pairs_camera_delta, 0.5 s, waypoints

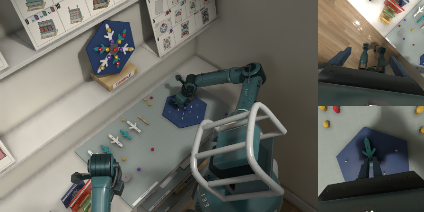R 115 -13 1711, -18 47 86, 69 -56 45, 12. L -147 288 1015, 1 63 77, 27 -75 61, 110. Base. Camera 1354, -1 -64 -77

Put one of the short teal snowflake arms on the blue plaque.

R: position x=+0 y=+5 z=+6 grip=-12 | L: position x=+0 y=+0 z=+0 | base forward=+0 left=+0 turn_left=+0.0
